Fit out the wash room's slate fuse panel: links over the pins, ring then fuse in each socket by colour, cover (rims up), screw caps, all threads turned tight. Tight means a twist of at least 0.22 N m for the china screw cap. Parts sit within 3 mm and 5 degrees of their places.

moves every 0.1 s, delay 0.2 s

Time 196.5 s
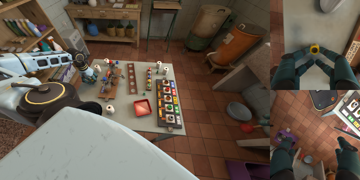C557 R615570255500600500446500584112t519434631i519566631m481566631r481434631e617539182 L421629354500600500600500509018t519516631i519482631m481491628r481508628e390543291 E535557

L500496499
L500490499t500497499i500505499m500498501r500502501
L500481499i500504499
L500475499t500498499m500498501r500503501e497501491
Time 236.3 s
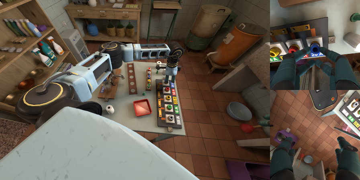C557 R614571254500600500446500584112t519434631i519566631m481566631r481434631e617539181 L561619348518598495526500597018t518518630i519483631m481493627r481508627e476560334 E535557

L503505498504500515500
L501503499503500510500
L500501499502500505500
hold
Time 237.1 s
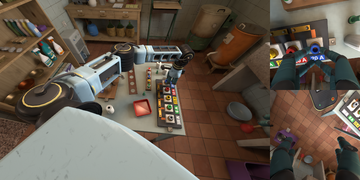C557 R614571254500600500446500584112t519434631i519566631m481566631r481434631e616539181 L562621347500600500526500597018t518518630i519483631m481493627r481508627e488558329 E535557

Lt500501500i500499500m500499500r500501500
Lt500503500i500497500m500497500r500503500
Lt500505500i500495500m500494500r500506500
Lt500506500i500494500m500489502r500511502
Lt500503500m500488503r500511503
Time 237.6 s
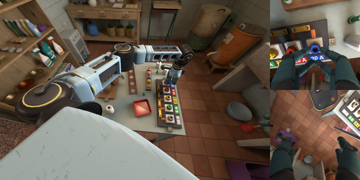C557 R614571254500600500446500584112t519434631i519566631m481566631r481434631e616539181 L562621347500600500526500597025t518521631i519480631m481490627r481510627e488558329 E535557

Lm500490503r500510503
Li500499500m500493502
L497494499500501500500r500504501
L494488498500504500500
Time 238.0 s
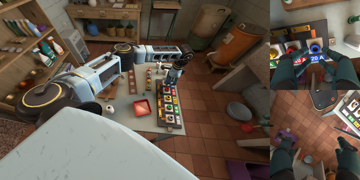C557 R614571254500600500446500584112t519434631i519566631m481566631r481434631e616539181 L562621347500600500526500597032t518524631i519476631m481479630r481521630e488558329 E535557

L487479496500508500500
L479474493500514500500m500499500
L467474489500522500500
L457478486500529500500e456487517
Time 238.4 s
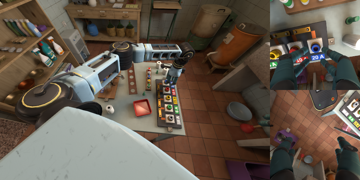C557 R614571254500600500446500584112t519434631i519566631m481566631r481434631e616539181 L559617347500600500532500595032t518524631i519476631m481477631r481523631e483556331 E535557

L448489482499536500500
L443500481499540501500
L444508481499539501500
L450510483499534501500
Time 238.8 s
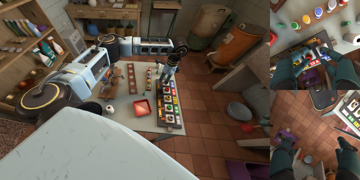C557 R614571254500600500446500584112t519434631i519566631m481566631r481434631e616539181 L545610342501600501563499578032t518524631i519476631m481476631r481523631e465552337 E535557

L462509486499526501500
L474507490499518501500
L486504494499510501500
hold
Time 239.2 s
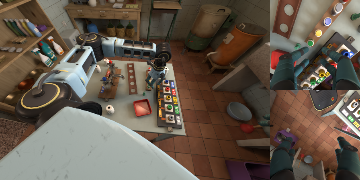C557 R615571254500600500446500584112t519434631i519566631m481566631r481434631e617539181 L529613336501600501588499548032t518524631i519476631m481476631r481523631e452553338 E535557

L497500499
hold
hold
hold
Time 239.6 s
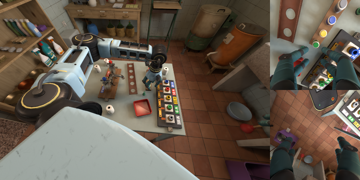C557 R615571254500600500446500584112t519434631i519566631m481566631r481434631e617539182 L527614335500600500590500543032t518524631i519476631m481476631r481523631e450553338 E535557

hold
L500503500
L500506501
L500511502
L499514502500501499500
L499515501
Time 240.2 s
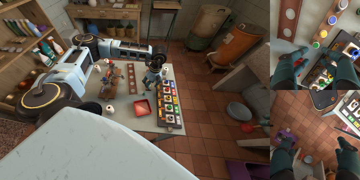C557 R615571254500600500446500584112t519434631i519566631m481566631r481434631e617539182 L527616336500600500590500543032t518524631i519476631m481476631r481523631e451554338 E535557

L499515500
L499512500
L499509499
hold
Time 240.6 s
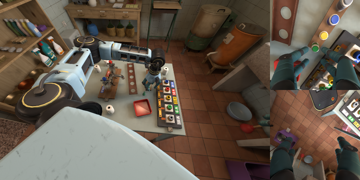C557 R615571254500600500446500584112t519434631i519566631m481566631r481434631e617539181 L527621336500600500591500542032t518524631i519476631m481476631r481523631e451556337 E535557

hold
hold
hold
Lt500496500i500505500m500504500r500495500
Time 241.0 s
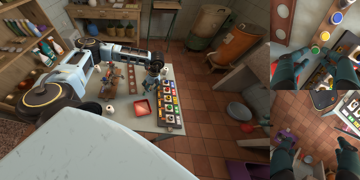C557 R615571254500600500446500584112t519434631i519566631m481566631r481434631e617539182 L527623336501600500591500542032t518524631i519476631m481476631r481523631e451557337 E535557

hold
Lt500496500i500505500m500504500
Lt500496500i500505500m500504500r500495500
Li500504500m500504500
Lt500496500i500503500m500504500
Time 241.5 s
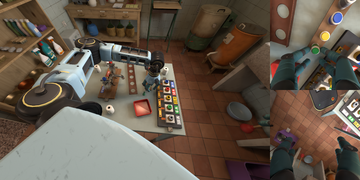C557 R615571254500600500446500584112t519434631i519566631m481566631r481434631e617539181 L527623336501600500591500542020t518519631i519482631m481481631r481517631e451557337 E535557

Li500506498m500505498r500495498
Lt500494498i500512495m500509496r500490496
Lt500493497i500515494m500511495r500488495
Lt500492497m500509497
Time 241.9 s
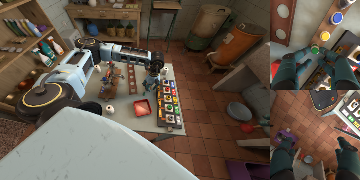C557 R615571254500600500446500584112t519434631i519566631m481566631r481434631e617539182 L527623336501600500591500542017t518517631i519484631m481487629r481512629e451557337 E535557

Lt500490497i500515495m500507498r500493498
hold
Lt500491497
Lt500493498i500512496m500501500r500499500
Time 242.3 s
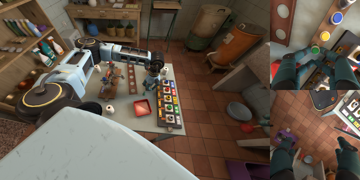C557 R615571254500600500446500584112t519434631i519566631m481566631r481434631e617539181 L527623336501600500591500542016t518516631i519484631m481493627r481506627e451557337 E535557

Lt500497499i500507498m500496502r500504502
L499499500i500506498m500496502r500505502
L499496500t500498499i500505498m500496501
L499493500t500497499m500497501
L499488499
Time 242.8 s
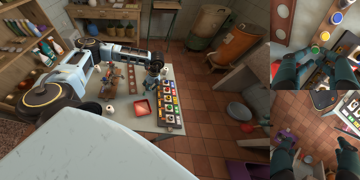C557 R615571254500600500446500584112t519434631i519566631m481566631r481434631e617539181 L527622336501600500591500542017t518517631i519484631m481489629r481510629e451557337 E535557

L499483499t500495499i500507498m500501500r500499500
L499480499m500502499r500498499
L499482500i500508498
L499487500
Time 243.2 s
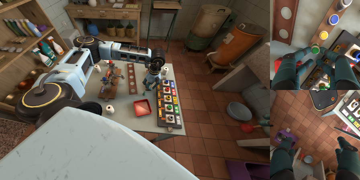C557 R615571254500600500446500584112t519434631i519566631m481566631r481434631e617539181 L527617336501600500591499542017t518517631i519484631m481489629r481510629e450555338 E535557

Lr500501500
L499497499t500496499i500507498m500499501
Li500506498
hold
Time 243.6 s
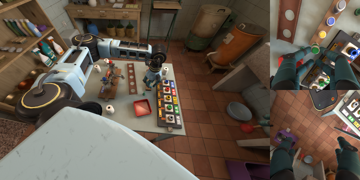C557 R615571254500600500446500584112t519434631i519566631m481566631r481434631e617539181 L527614336501600500591499542017t518517631i519484631m481489629r481510629e450554338 E535557

Lm500499500
L501498497
L503496493
L509492486
L515488477
L522484467
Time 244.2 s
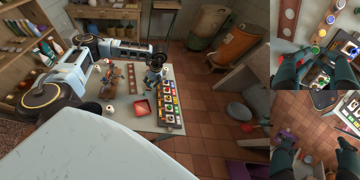C557 R615571254500600500446500584112t519434631i519566631m481566631r481434631e617539181 L528613334500600500591500542017t518517631i519484631m481488629r481510629e452553338 E535557

L527481459
L530480455
L531483452
L531489451e546495491
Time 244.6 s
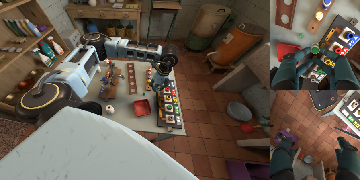C557 R615571254500600500446500584112t519434631i519566631m481566631r481434631e617539182 L537607321500600500591500542017t518517631i519484631m481488629r481510629e462552338 E535557

L532495451e547495488
L530502454i500507498m500502500r500499500e544498486
L526508459t500495498i500508497m500503499r500498499e538505485
L520510468t500494498i500509497m500503499r500497499e529506487
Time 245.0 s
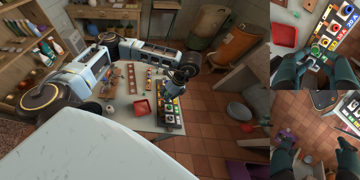C557 R614571254500600500446500584112t519434631i519566631m481566631r481434631e616539182 L549605304500600500591500542017t518517631i519484631m481488629r481510629e478550334 E535557

L513510478i500510497m500503499e520506490
L507508487t500493498i500511496m500503499r500497499
Lt500495498i500509497m500501500r500499500
Lt500497499i500505498m500496501r500504501
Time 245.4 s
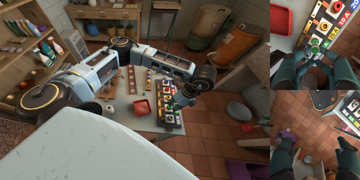C557 R614571255500600500446500584112t519434631i519566631m481566631r481434631e616539182 L555608295500600500591500542017t518517631i519484631m481492628r481507628e487552330 E535557

hold
hold
Li500506498
Lt500496499i500508498m500501500r500499500
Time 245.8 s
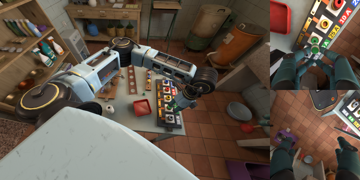C557 R614571255500600500446500584112t519434631i519566631m481566631r481434631e616539182 L555609295500600500591500542017t518517631i519484631m481489629r481510629e487553330 E535557

Lt500495499m500502500r500498500
Li500508497
hold
Lt500496499i500507498m500499500
Li500505498r500502500
hold
Lm500499500
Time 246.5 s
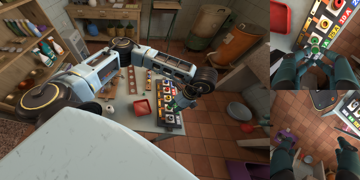C557 R614571255500600500446500584112t519434631i519566631m481566631r481434631e616539182 L555609295500600500591500542017t518517631i519484631m481489629r481510629e487553330 E535557

Li500506498
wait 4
L498500501
L497501503
L496503504
L496505504
L497506503500500501500
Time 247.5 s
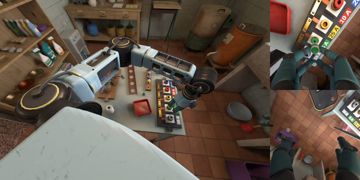C557 R614571255500600500446500584112t519434631i519566631m481566631r481434631e616539182 L555609295500600500591500542017t518517631i519483631m481488629r481511629e486553330 E535557

L498507501
L498508500
L498509500
L498508500
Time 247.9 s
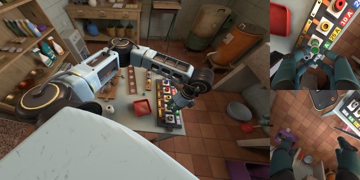C557 R614571254500600500446500584112t519434631i519566631m481566631r481434631e616539182 L554612296499600500591501542017t518517631i519483631m481488629r481511629e486554330 E535557

L499507500
L499505500
hold
hold
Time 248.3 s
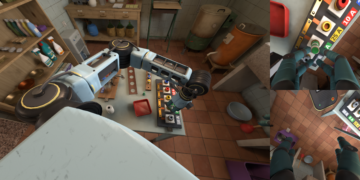C557 R614571254500600500446500584112t519434631i519566631m481566631r481434631e616539182 L554615296499600500591501542017t518517631i519483631m481488629r481511629e486555330 E535557

hold
Lt500498499i500503499
Lt500499500i500499500
Lt500502500i500498500m500498500r500502500
Lt500505500i500496500m500495500r500505500
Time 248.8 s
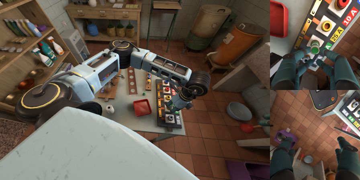C557 R614571255500600500446500584112t519434631i519566631m481566631r481434631e616539182 L554615296499600500591500542018t518517631i519483631m481488629r481511629e486555330 E535557

Lt500507500i500494500m500492501r500509501
Lt500505500m500492501r500509501
Lm500493501r500507501
Li500499500m500495501r500505501
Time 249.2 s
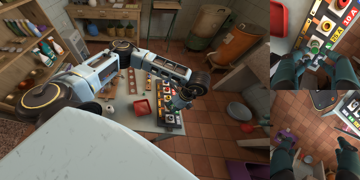C557 R614571255500600500446500584112t519434631i519566631m481566631r481434631e616539182 L554615296499600500591501542030t518523631i519477631m481482630r481518630e486555330 E535557

L498497500
L497492502r500502501
L495485507
L491480514
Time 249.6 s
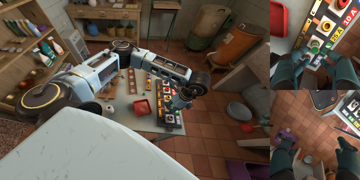C557 R614571255500600500446500584112t519434631i519566631m481566631r481434631e616539182 L554614297500600500591500542032t518524631i519476632m481477631r481523631e486555330 E535557

L486478524
L480479534
L475485543
L472493549
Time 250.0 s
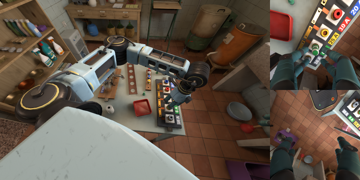C557 R614571255500600500446500584112t519434631i519566631m481566631r481434631e616539182 L550607304500600500591500542032t518524631i519476632m481477631r481523631e479552334 E535557

L471501551
L471507552
L471511551
L472515551501499500500
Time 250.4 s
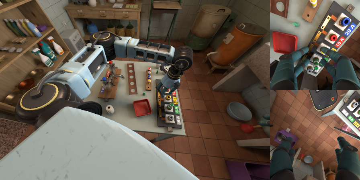C557 R615571254500600500446500584112t519434631i519566631m481566631r481434631e617539181 L541606322500600500591500542032t518524631i519476632m481477631r481523631e466551337 E535557

L473516548
L475516543
L479513535
L485509525
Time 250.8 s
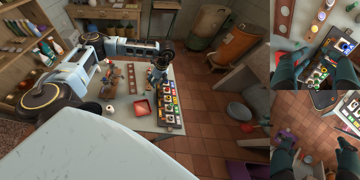C557 R615571254500600500446500584112t519434631i519566631m481566631r481434631e617539181 L532612339500600500591500542032t518524631i519476632m481477631r481523631e455553338 E535557

L491505515
hold
hold
hold
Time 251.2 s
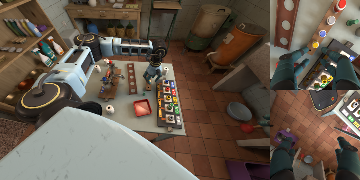C557 R615571254500600500446500584112t519434631i519566631m481566631r481434631e617539181 L528614346500600500591500543032t518524631i519476632m481477631r481523631e452554338 E535557

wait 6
L500500499
hold
hold
hold
L499503499
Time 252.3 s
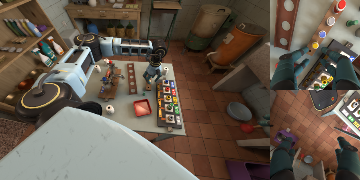C557 R615571254500600500446500584112t519434631i519566631m481566631r481434631e617539181 L528614346500600500590500543032t518524631i519476632m481477631r481523631e452554338 E535557

L499506499
L499511499
L499514500
L499515500
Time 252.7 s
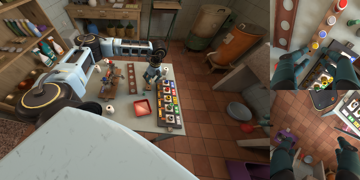C557 R615571254500600500446500584112t519434631i519566631m481566631r481434631e617539181 L528616346500600500591500543032t518524631i519476632m481477631r481523631e452554338 E535557

L499514499
L499511499
L499508500
L499504500
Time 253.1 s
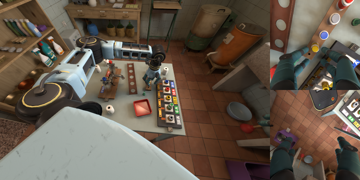C557 R615571254500600500446500584112t519434631i519566631m481566631r481434631e617539181 L528622346500600500591500543032t518524631i519476632m481477631r481523631e453556337 E535557

hold
L499500499
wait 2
Lt500495500i500506499m500504500r500495500
hold
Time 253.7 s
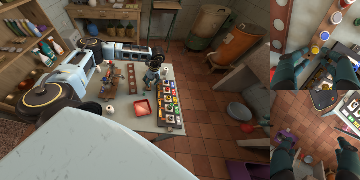C557 R615571254500600500446500584112t519434631i519566631m481566631r481434631e617539181 L528623346500600500590500543032t518524631i519476632m481477631r481523631e453557337 E535557

Lt500495500i500506500m500504500r500495500
Lt500495500i500505500m500504500r500495500
Lt500499500i500501500m500501500r500498500
Lt500495498i500507497m500507498r500493497
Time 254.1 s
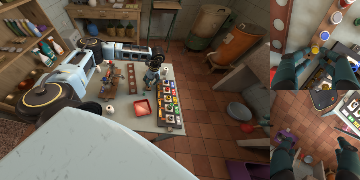C557 R615571254500600500446500584112t519434631i519566631m481566631r481434631e617539181 L528623346500600500590500543019t518518631i519482631m481481631r481518631e453557337 E535557

Lt500493497i500511496m500511496r500489496
Lt500496499i500507498m500506498r500495498
Lt500496499r500498499
Li500507498
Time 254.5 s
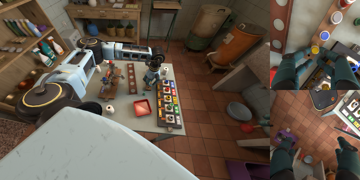C557 R615571254500600500446500584112t519434631i519566631m481566631r481434631e617539181 L528623346500600500590500543017t518516630i519483630m481490628r481510628e453557337 E535557

Lt500495499i500508498m500501500r500499500
Lr500498500
L499496499t500494498
L499493499i500509497m500501500
L499488500t500495498i500508497
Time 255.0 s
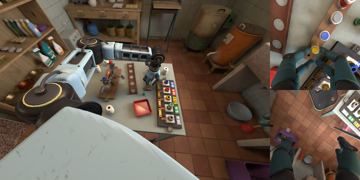C557 R615571254500600500446500584112t519434631i519566631m481566631r481434631e617539181 L528622346500600500591500543016t518516631i519483631m481490628r481508628e453557337 E535557

L499483500
L499480500
L499481499
L499487499
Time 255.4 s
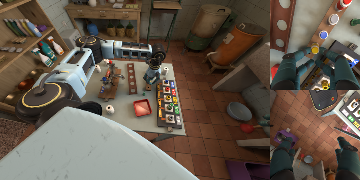C557 R615571254500600500446500584112t519434631i519566631m481566631r481434631e617539181 L528617346500600501590500543016t518516630i519484631m481491628r481508628e452555338 E535557

hold
L499497500
Li500509497
Lm500501500r500499500
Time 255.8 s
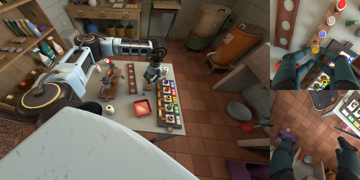C557 R615571254500600500446500584112t519434631i519566631m481566631r481434631e617539181 L528614346500600500590500543016t518516630i519484631m481491628r481508628e452554338 E535557

Lt500495499
L501498497500501500500
L504496492500502500500
L511491484500505500500
L518485474500507500500t500496499i500507498m500498501r500502501
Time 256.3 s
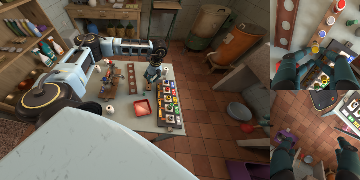C557 R615571254500600500446500584112t519434631i519566631m481566631r481434631e617539181 L529614345500600500591500542016t518516631i519484631m481492628r481507628e453554338 E535557

L525481464500510500500t500497499i500505498m500497501r500503501e525490500
L531479455500512500500i500504499m500496501r500504501
L535482449500514500500t500498499
L537488447499514500500
